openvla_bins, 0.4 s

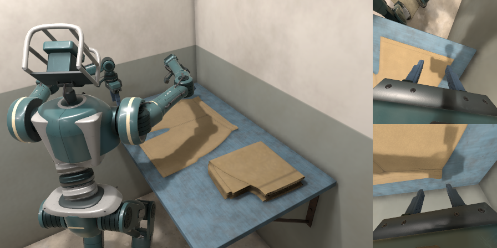R 23 -213 1769, 49 56 67, -55 -40 73, 55. L -374 -122 1663, 8 84 53, -55 -41 73, 55. Base. Camera 917, -5 -83 -56

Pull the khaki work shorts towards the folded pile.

134 131 137 128 131 130 128 127 128 143 128 129 129 127 128 128 128
